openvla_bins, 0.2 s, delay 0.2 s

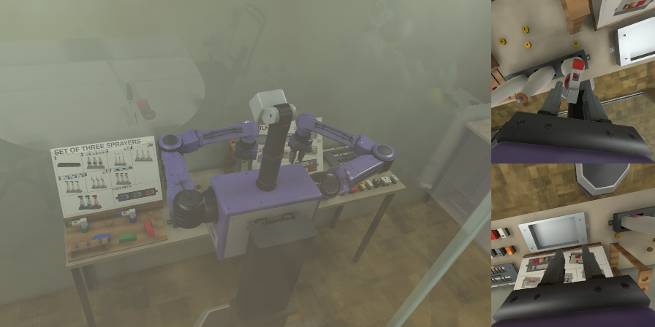R 230 -19 1735, -12 75 65, -92 16 -36, 34. L -9 16 1667, -12 75 65, 99 17 -1, 40. Base. Camera 1361, 12 -75 -65

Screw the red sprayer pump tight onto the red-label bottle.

128 128 128 128 128 128 92 129 123 124 135 83 89 109 128 128 128
